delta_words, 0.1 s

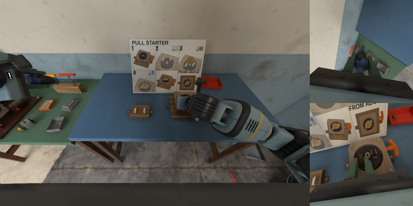R 148 389 347, 1 68 73, 100 0 -1, 18. L -383 216 285, -11 65 75, 12 76 -64, 33. Base. Head 0 50. Camera 472, 0 76 64, 100 0 0

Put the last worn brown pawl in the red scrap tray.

R down 2 L right 0 tipaway 0 close 9 B500500500
